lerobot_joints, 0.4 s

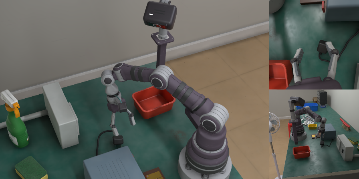R joints 55 61 1 56 -37 83 56, 197 -202 87, -14 35 -93, 96 26 -4, 58. Camera 570 687 1209, -30 -65 -70, -91 41 1
{"j1.pos": 55.3, "j2.pos": 61.1, "j3.pos": 0.8, "j4.pos": 56.3, "j5.pos": -37.0, "j6.pos": 82.6, "j7.pos": 56.5, "grip.pos": 63}

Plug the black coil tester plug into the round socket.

{"j1.pos": 53.7, "j2.pos": 54.2, "j3.pos": -2.7, "j4.pos": 67.7, "j5.pos": -31.3, "j6.pos": 69.0, "j7.pos": 66.3, "grip.pos": 63}
